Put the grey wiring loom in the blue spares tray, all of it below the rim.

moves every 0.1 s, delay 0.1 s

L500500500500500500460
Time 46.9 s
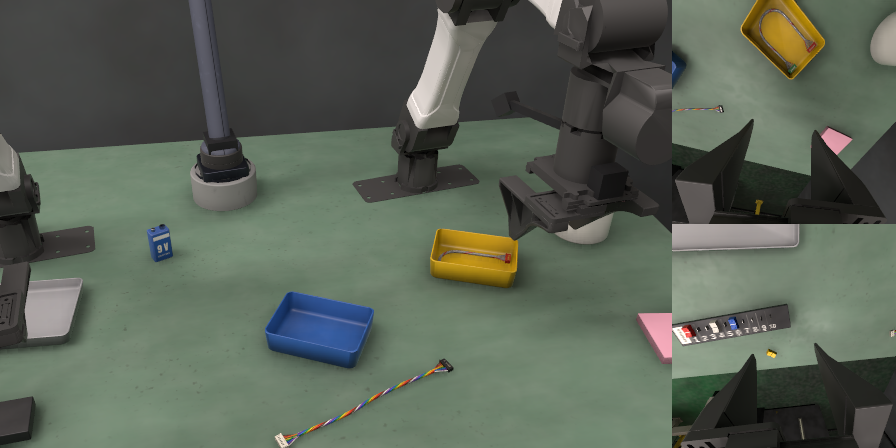C533 R421612367501600499595499531075 L561611415499600499594501533075

L497500504499495500460
L493501509497486500460
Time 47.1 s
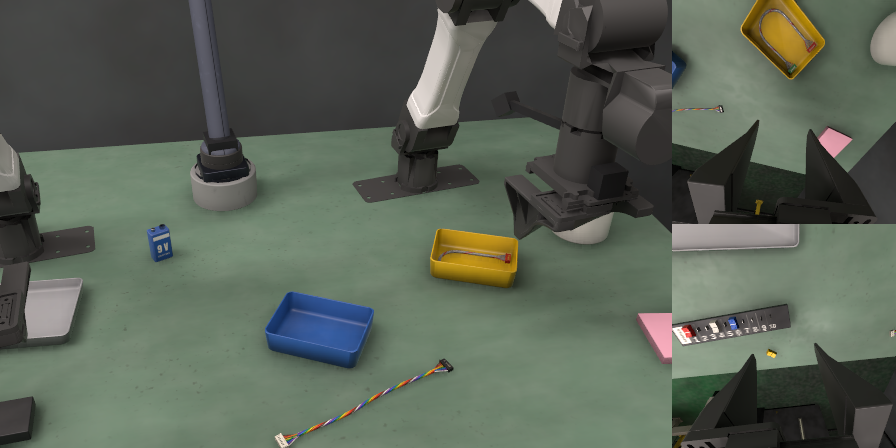C533 R421612367501600499595499531075 L561611415499600499594501533051

L487501518495474501473
L480501524494462502500
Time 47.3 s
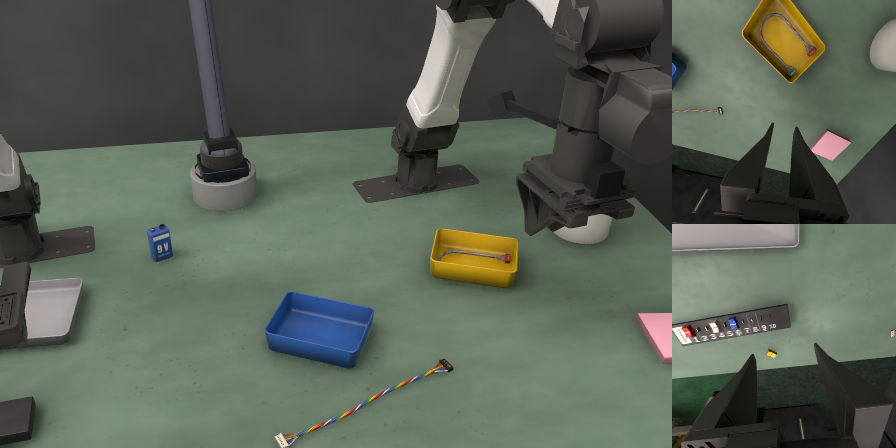C533 R421612367501600499595499531075 L560611417499600499593501537016

L476502528493454503500
L473503529492449505500
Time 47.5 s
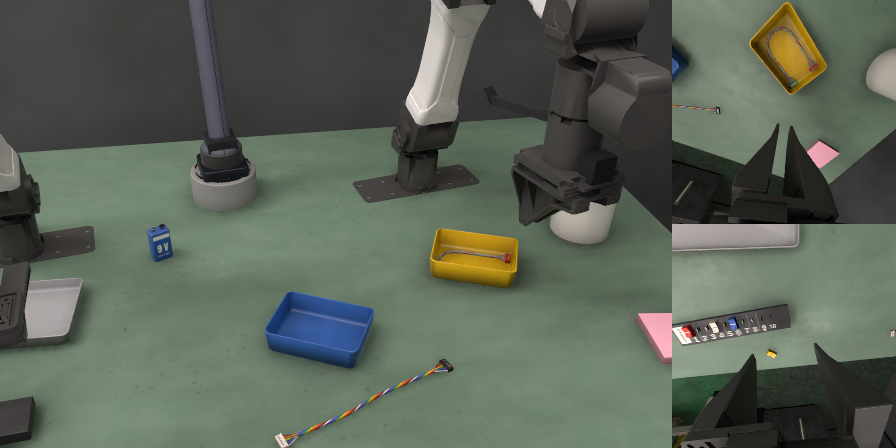C533 R421612367501600499595499531075 L558611423499600497586502550014

L472507530492446506500
L471513529491445507500
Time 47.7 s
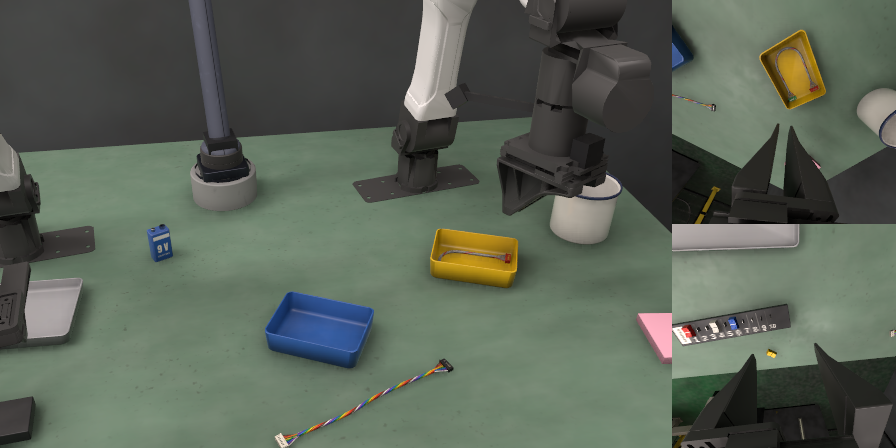C533 R421612367501600499595499531075 L554612429498600495573505568014

L475523523492450506500
L481534515492458505500
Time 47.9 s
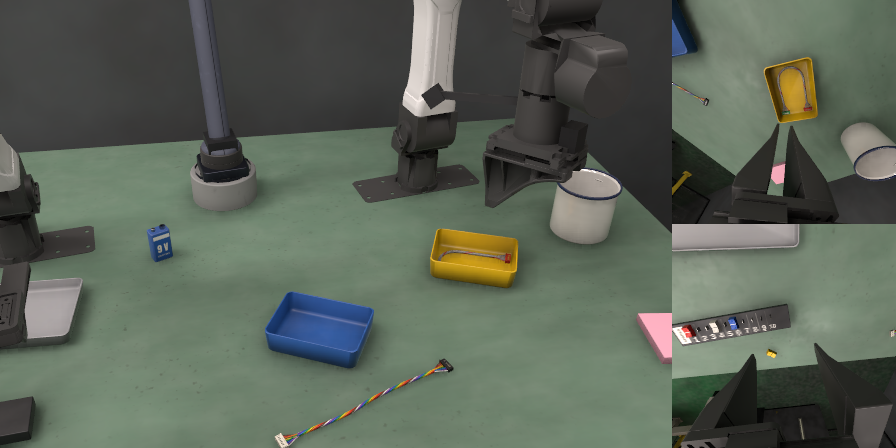C533 R421612367501600499595499531075 L550614436497600492555508583014

L489538505494469504500
L495536498494479502500
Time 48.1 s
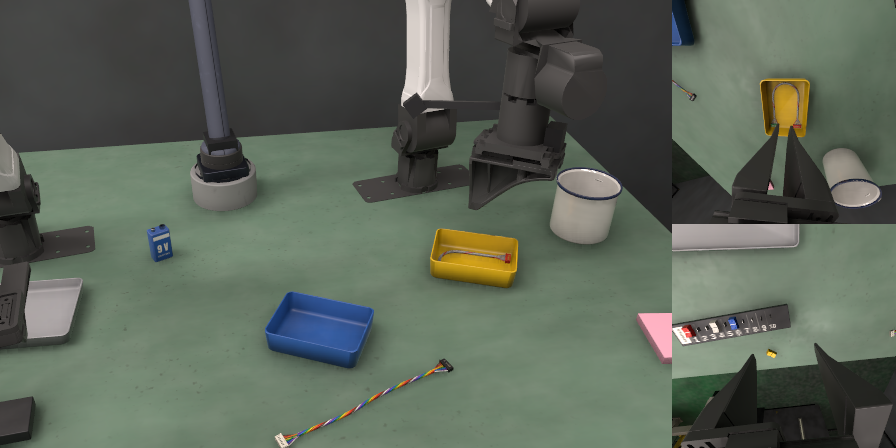C533 R421612367501600499595499531075 L546619440497599491537510592014

L500526492
L501515489494493500500
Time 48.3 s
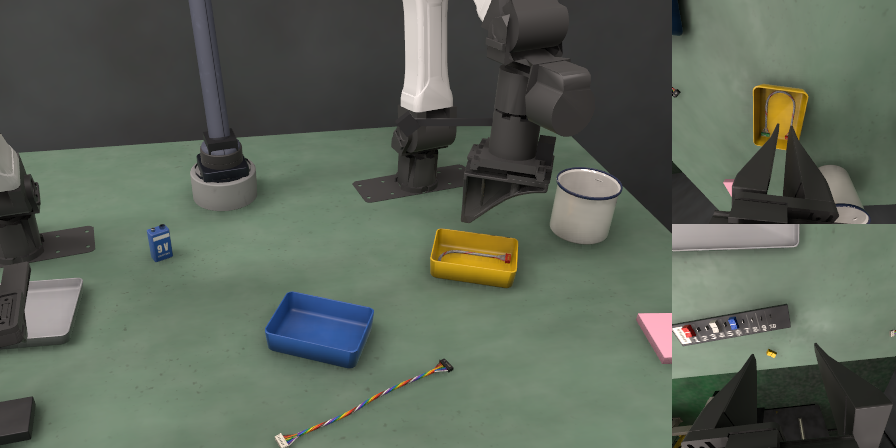C533 R421612367501600499595499531075 L545625442496599490528511595014

L502506489
hold
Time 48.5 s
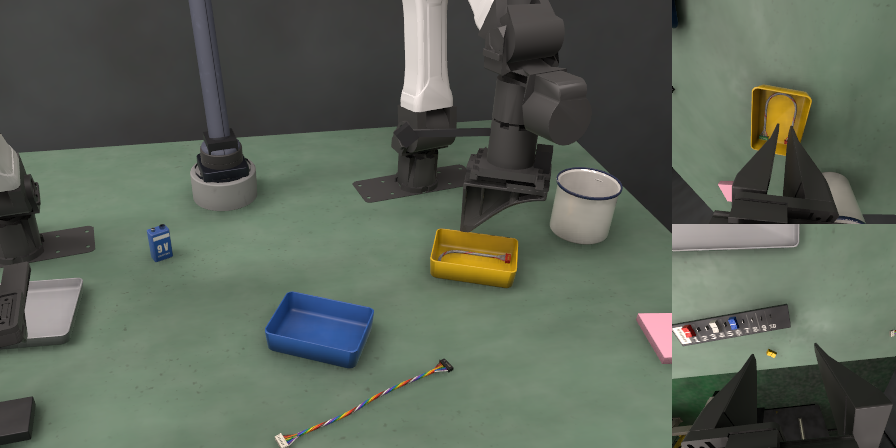C533 R421612367501600499595499531075 L545627441497599488525512596014

hold
hold
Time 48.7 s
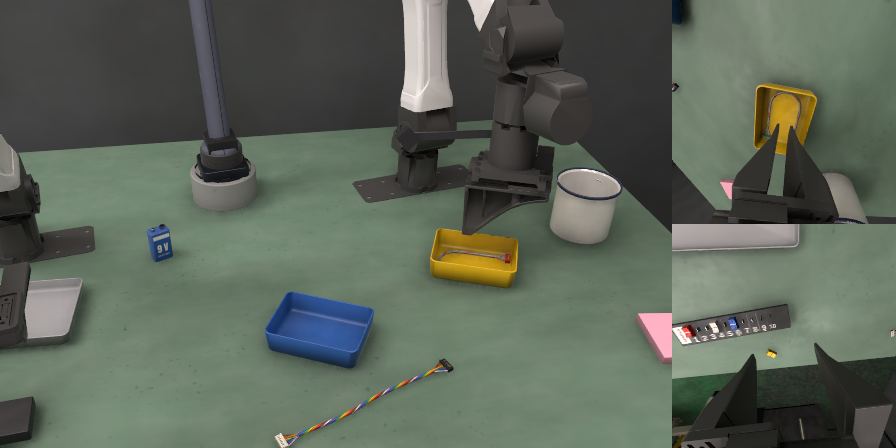C533 R421612367501600499595499531075 L546628440497599486525514596014

hold
hold
L499503487498497502500
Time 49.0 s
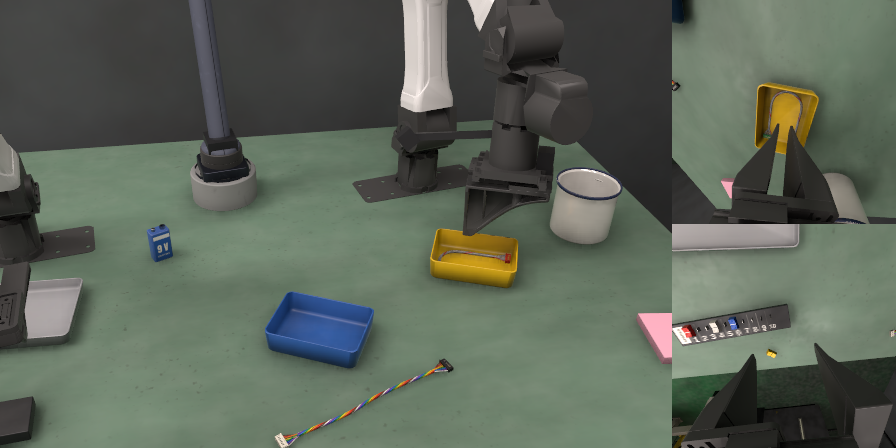C533 R421612367501600499595499531075 L546628440497599486525514596014

L500506478497496503500
L499510476497496504500
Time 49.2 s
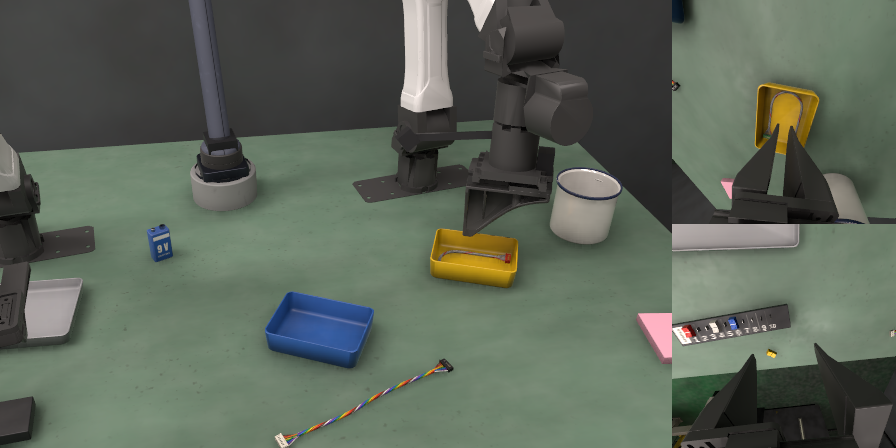C533 R421612367501600499595499531075 L546628439497599487524514596014

L499514479
L497520483
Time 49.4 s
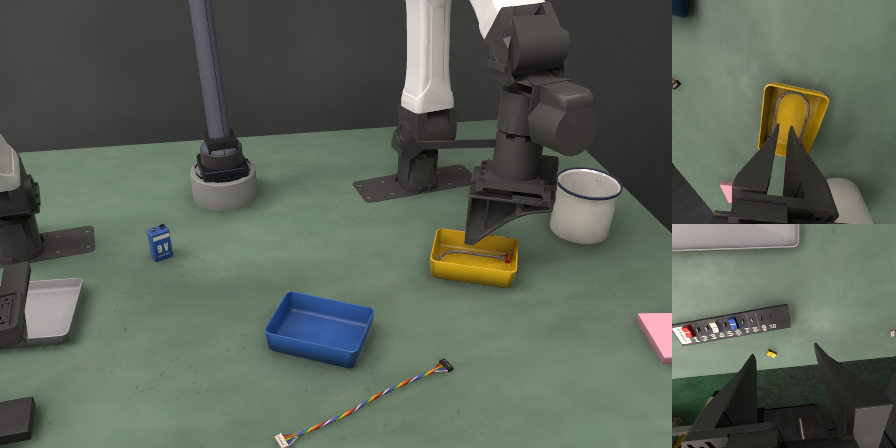C533 R421612367501600499595499531075 L546630436496599486523515596014

L496526487
L498525489
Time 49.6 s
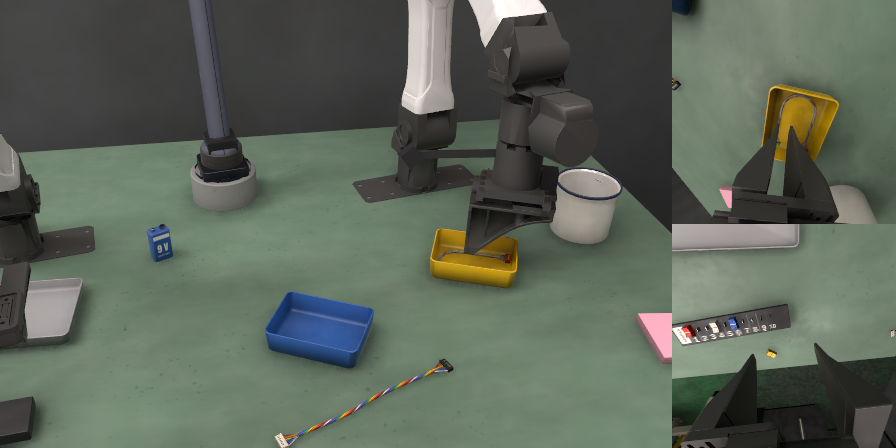C533 R421612367501600499595499531075 L545633435495599486522515596014

L500519489
L501512490497498500500
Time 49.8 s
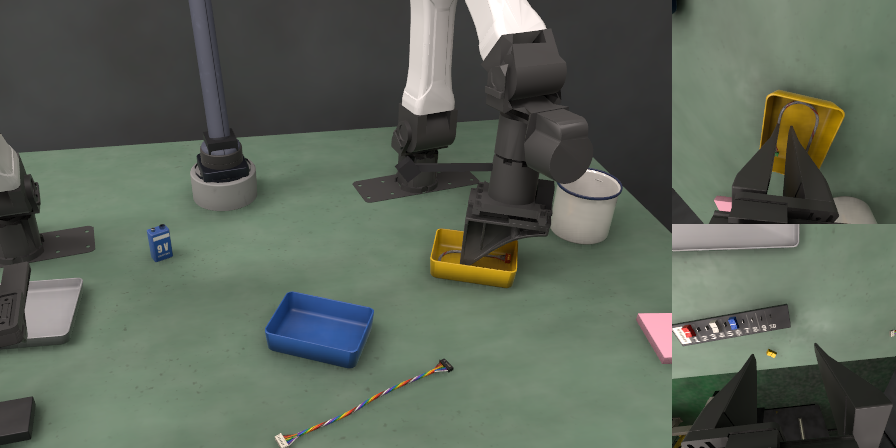C533 R421612367501600499595499531075 L545637435494599487522514597014

L501508492
hold
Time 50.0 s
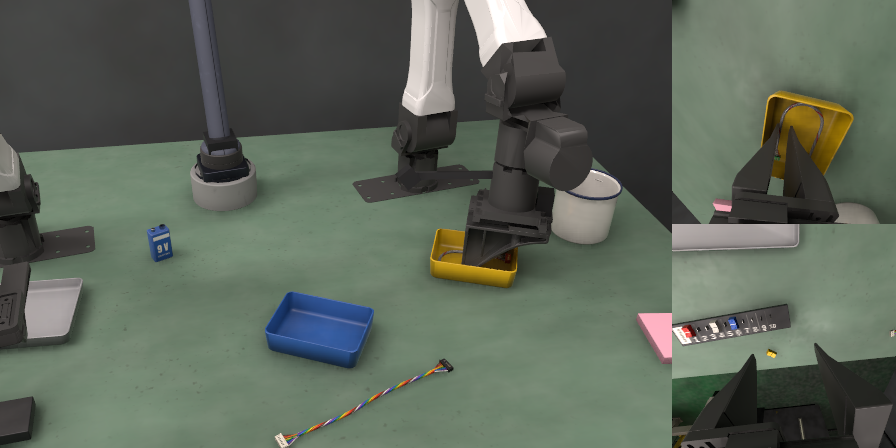C533 R421612367501600499595499531075 L545639433494599485521515596014

hold
hold
L500502497499499500487
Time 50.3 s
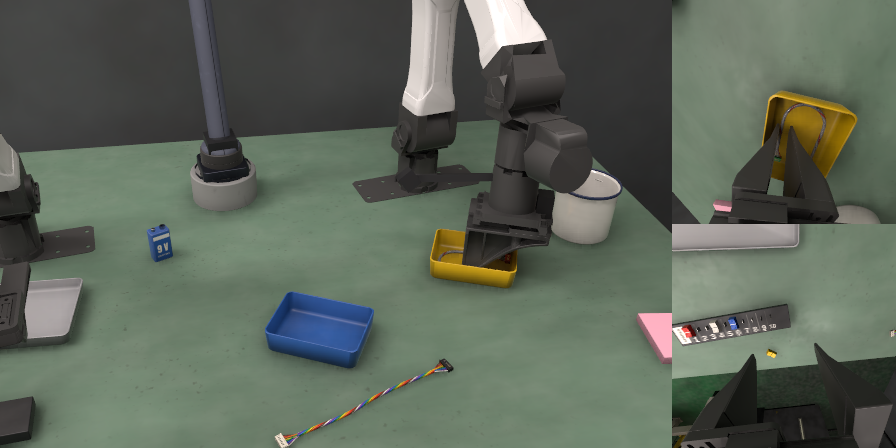C533 R421612367501600499595499531075 L545639433494599485521516596014

hold
hold
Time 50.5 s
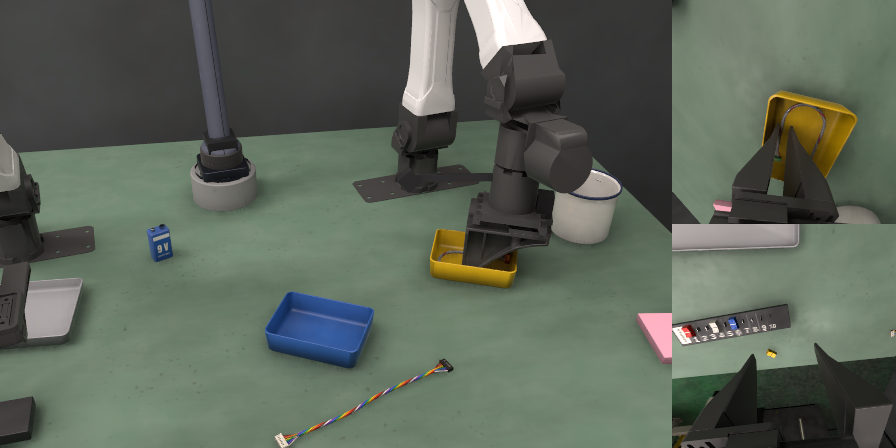C533 R421612367501600499595499531075 L545639433494599485521516596012

hold
L500500499500499500500
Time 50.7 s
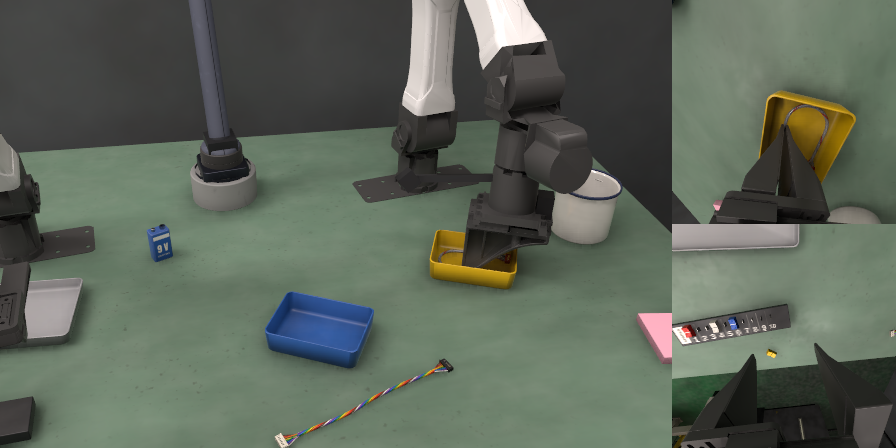C533 R421612367501600499595499531075 L545639433494599485521516596003

L499490502502499500500
L498476506505500499500
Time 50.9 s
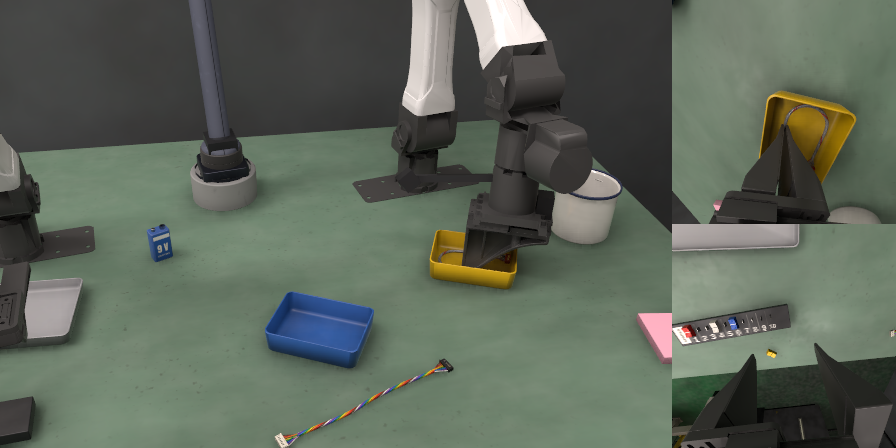C533 R421612367501600499595499531075 L545639433494599485521516596003

L497455510508500499500
L495437514511500498500
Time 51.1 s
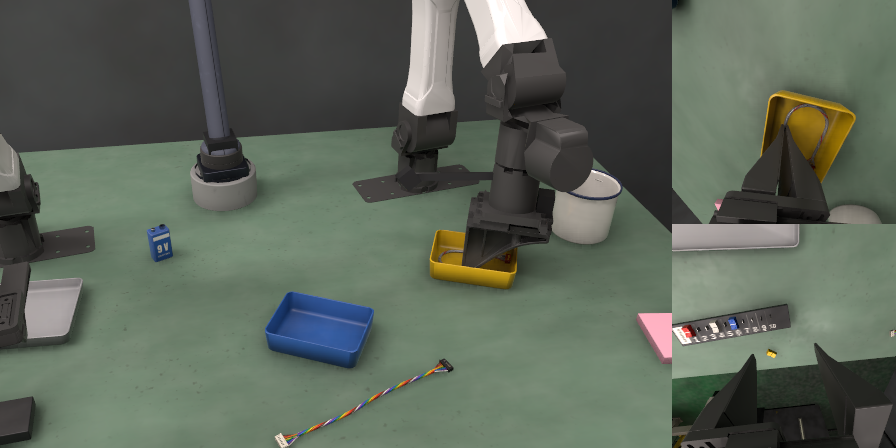C533 R421612367501600499595499531075 L545637432494599484521516596003

L492428519514500499500
L487427522516500500500
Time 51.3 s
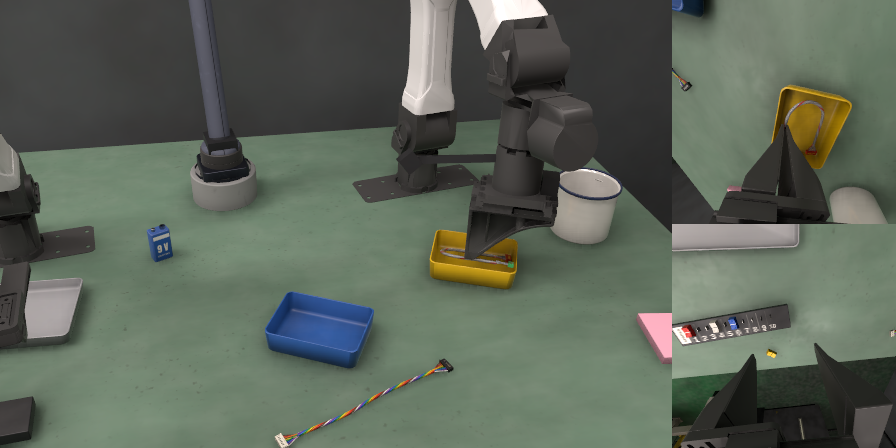C533 R421612367501600499595499531075 L545629431496599484523516596003

L474436517516500501500
L460448506514501502500
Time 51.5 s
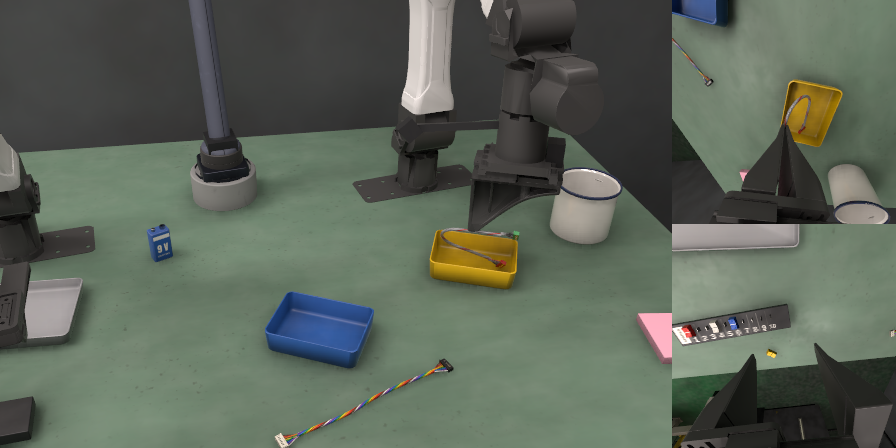C533 R421612367501600499595499531075 L544614430498599487524513596003

L447466490510500502500
L441480473506499502500
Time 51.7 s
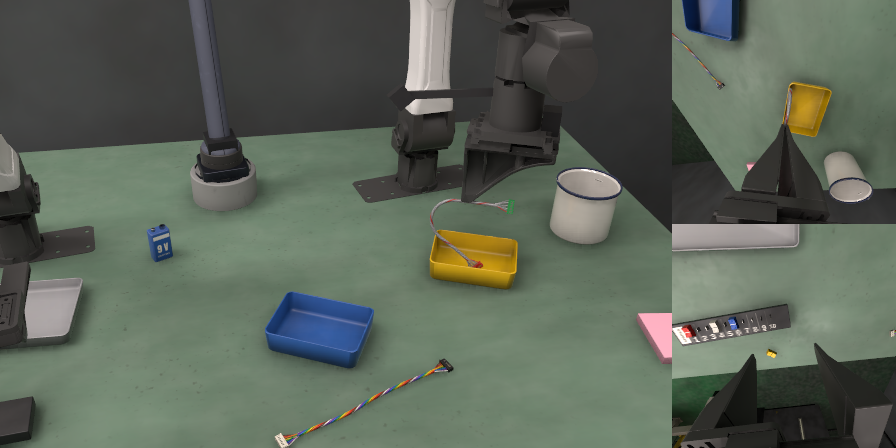C533 R421612367501600499595499531075 L540608430497599490527510596003

L438492463503498502500
L439498455500497502500
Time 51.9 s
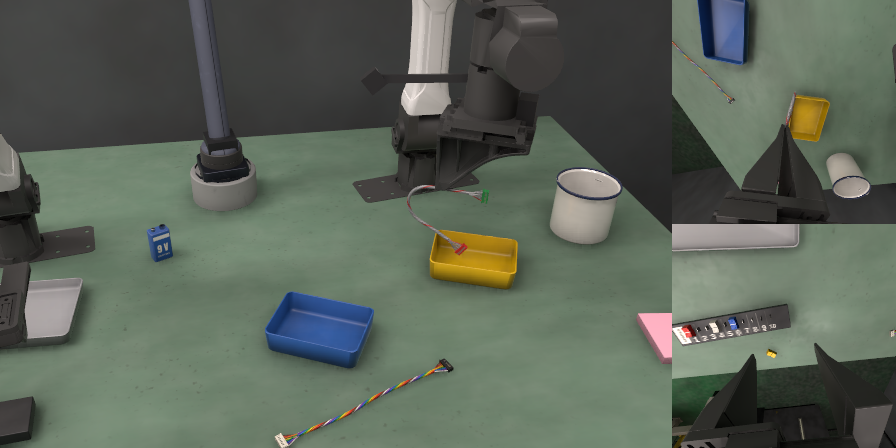C533 R421612367501600499595499531075 L531604427495600494530507595003

L440502453
L441503452499496501500
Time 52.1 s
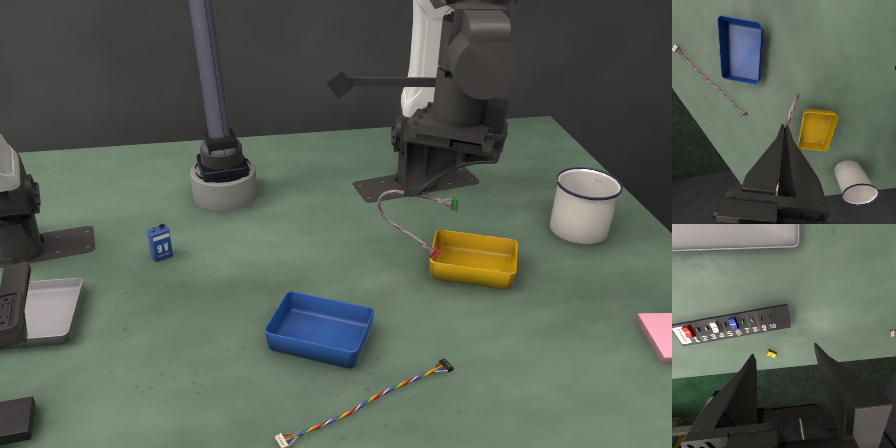C533 R421612367501600499595499531075 L519603419494600494531508595003

L441504452499496501500
L443507453499497500500
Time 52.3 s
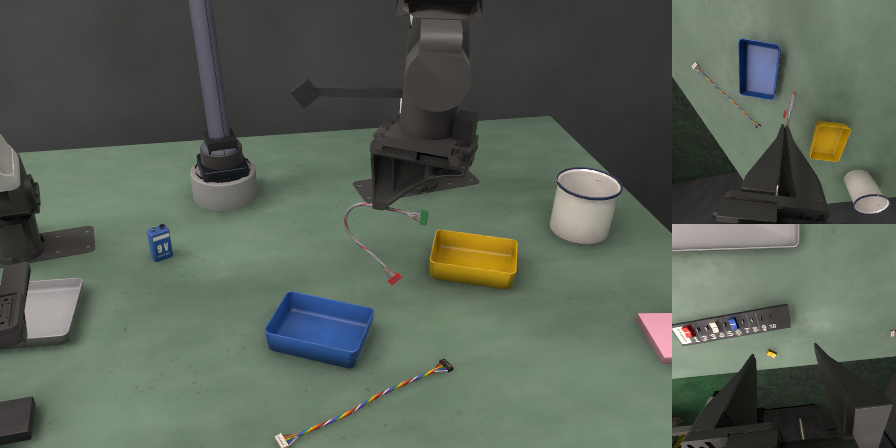C533 R421612367501600499595499531075 L512603414493600494532508594003

L452516459501498499500
L465526467503498498500
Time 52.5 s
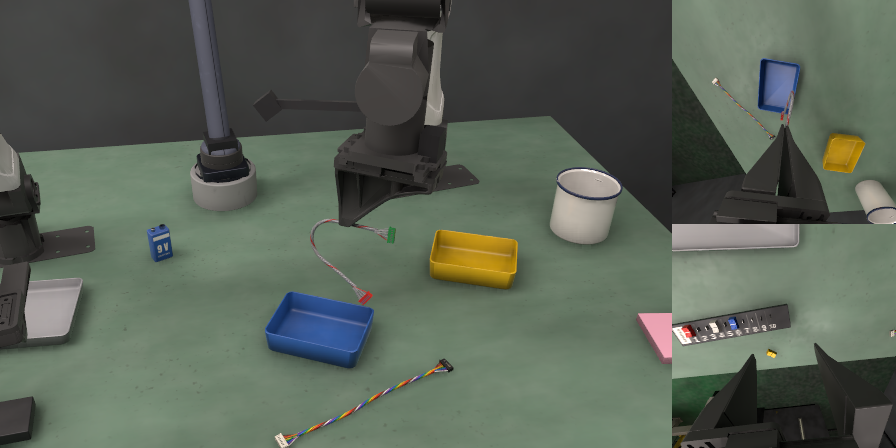C533 R421612367501600499595499531075 L503604406492599492532510594003

L481530480504498497500
L493527491505498497500
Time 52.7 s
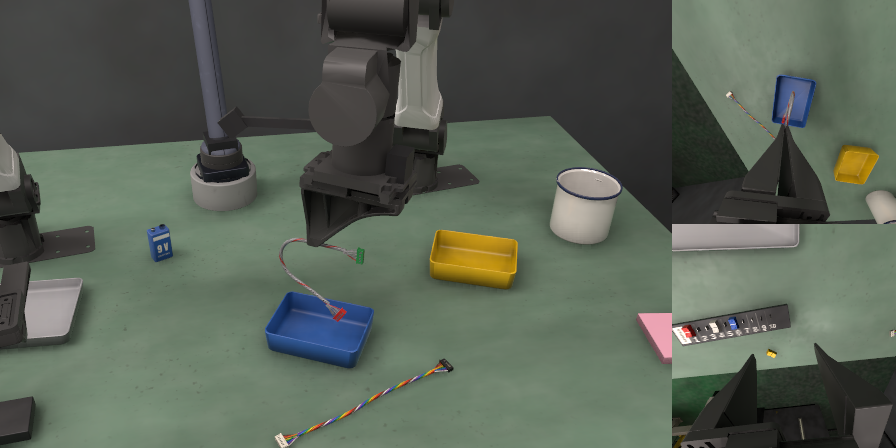C533 R421612367501600499595499531075 L496606400493599493533509594002

L500517496
hold
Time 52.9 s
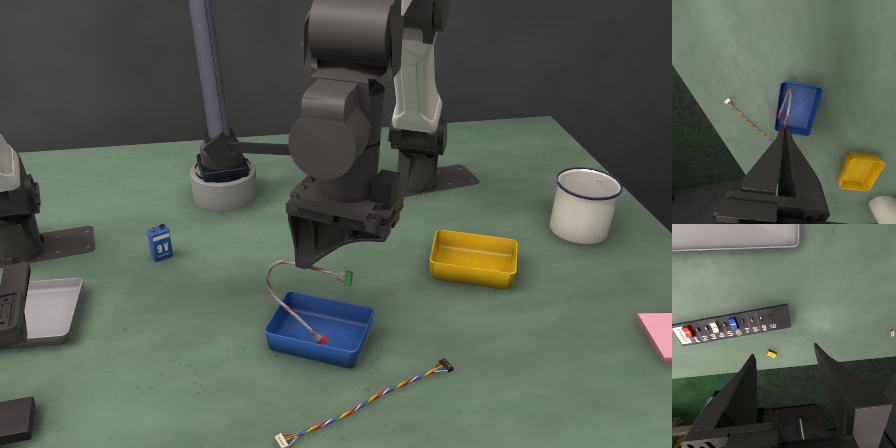C533 R421612367501600499595499531075 L494611398493600495532506594002

L501505498
L501503498
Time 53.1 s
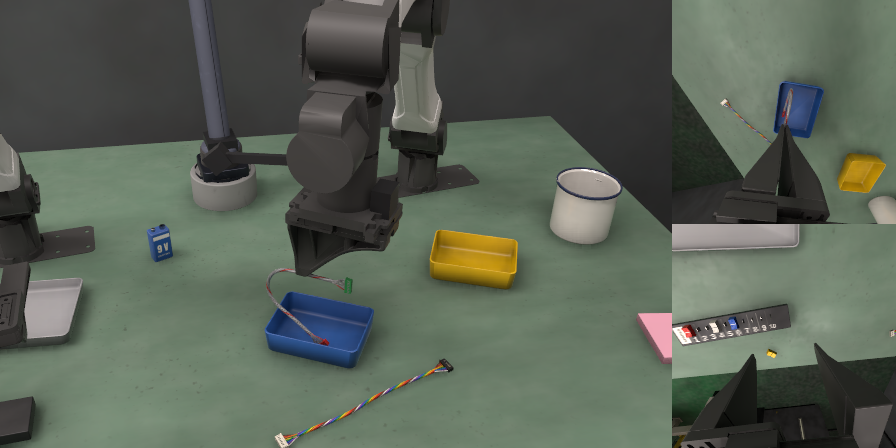C533 R421612367501600499595499531075 L494613398494600497532505595002

hold
hold
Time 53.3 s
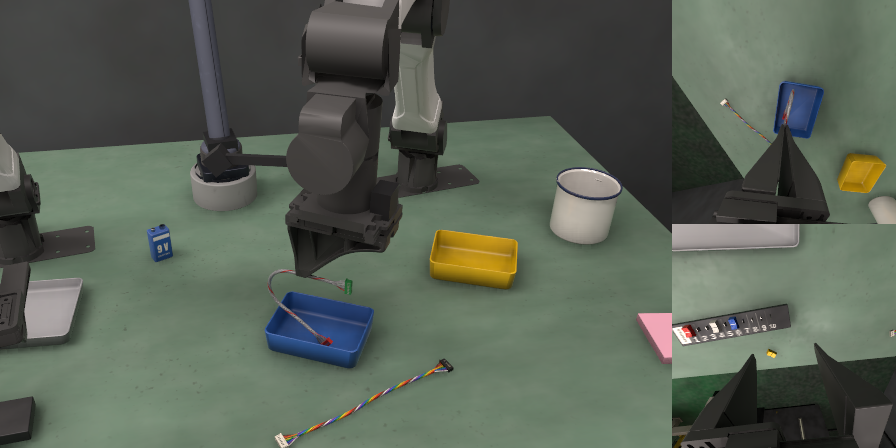C533 R421612367501600499595499531075 L494613398494600497532505595002

hold
hold
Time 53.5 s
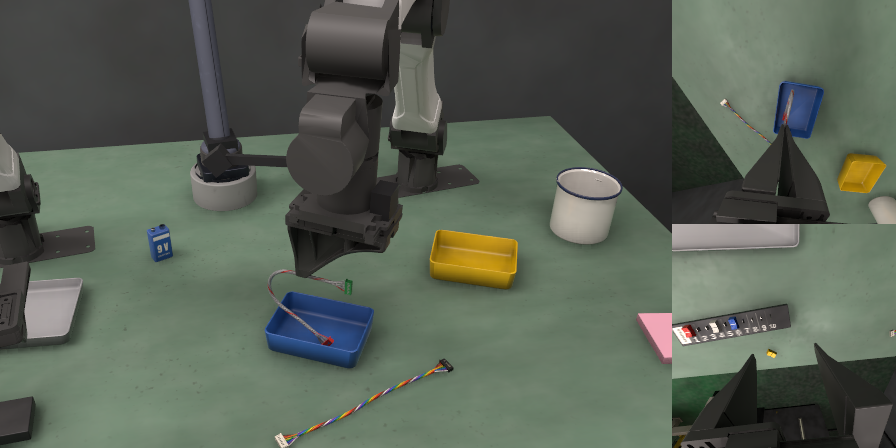C533 R421612367501600499595499531075 L494613398494600497532505595002

L500516497502498498500
L500530498504496497500
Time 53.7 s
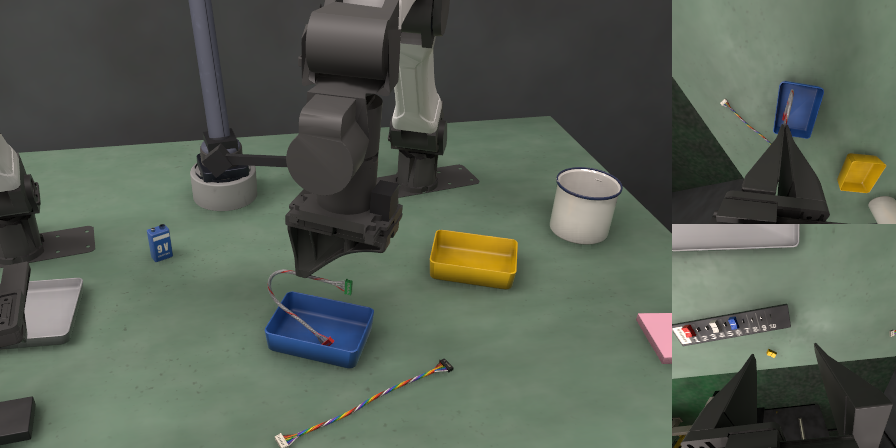C533 R421612367501600499595499531075 L494613398494600497532505595002

L502542505506495496500
L505546513506495496500
